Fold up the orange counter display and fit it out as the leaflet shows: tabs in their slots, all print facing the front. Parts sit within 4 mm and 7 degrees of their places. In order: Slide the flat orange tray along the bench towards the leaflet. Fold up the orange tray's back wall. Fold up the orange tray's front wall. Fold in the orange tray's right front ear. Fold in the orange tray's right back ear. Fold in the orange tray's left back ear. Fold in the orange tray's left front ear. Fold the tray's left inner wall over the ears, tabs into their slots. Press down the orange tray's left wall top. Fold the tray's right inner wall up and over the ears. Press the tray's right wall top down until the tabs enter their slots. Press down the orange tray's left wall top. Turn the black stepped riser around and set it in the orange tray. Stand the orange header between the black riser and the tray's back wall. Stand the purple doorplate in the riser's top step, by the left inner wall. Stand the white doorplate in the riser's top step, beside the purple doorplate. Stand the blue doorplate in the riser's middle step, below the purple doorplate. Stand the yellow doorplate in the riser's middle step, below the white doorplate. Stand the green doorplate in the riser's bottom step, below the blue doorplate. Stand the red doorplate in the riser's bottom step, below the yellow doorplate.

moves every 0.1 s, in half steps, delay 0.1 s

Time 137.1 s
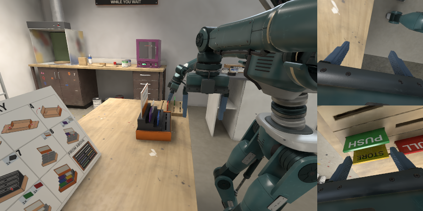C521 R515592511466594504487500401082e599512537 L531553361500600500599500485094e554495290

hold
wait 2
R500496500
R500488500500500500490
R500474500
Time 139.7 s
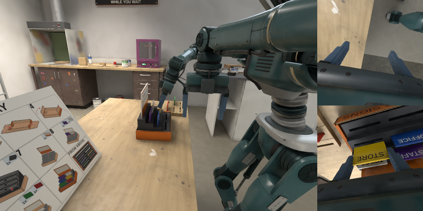C521 R500576444466594503492500400079e556510507 L531553361500600500599500485094e554495290

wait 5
R499500502
hold
hold
hold
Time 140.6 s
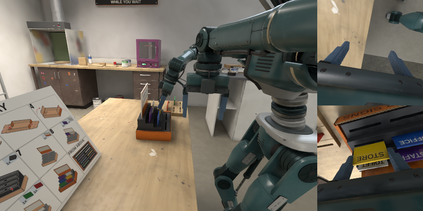C521 R500576444466594502493500400079e556510507 L531553361500600500599500485094e554495290

R499508502
R497514501501502498500
R497512501
hold
hold
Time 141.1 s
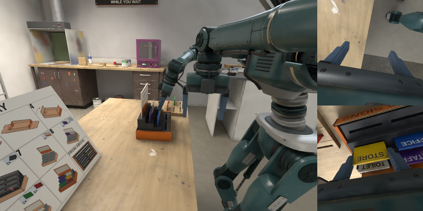C521 R499578444466594503492500400079e556511507 L531553361500600500599500485094e554495290

hold
R500504500499498502500
R500510500
R503514499
R500512500
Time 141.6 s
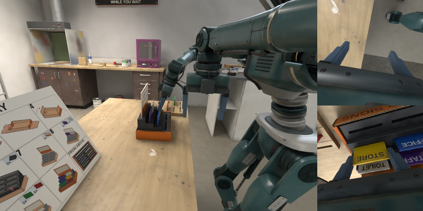C521 R499579444466594502493500400079e556512507 L531553361500600500599500485094e554495290

R500508500
hold
hold
R500506500
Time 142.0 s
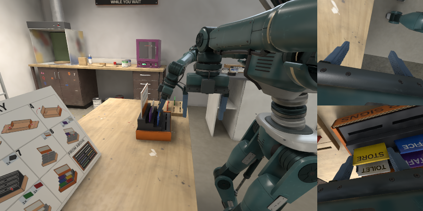C521 R499580444465594502493500400079e556513507 L531553361500600500599500485094e554495290

R500512500
R500518500
R500520500
hold
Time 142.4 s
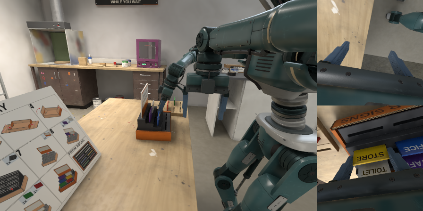C521 R499582444465594502493499400079e556514507 L531553361500600500599500485094e554495290

R500514500
hold
hold
R500514500501500498514
hold
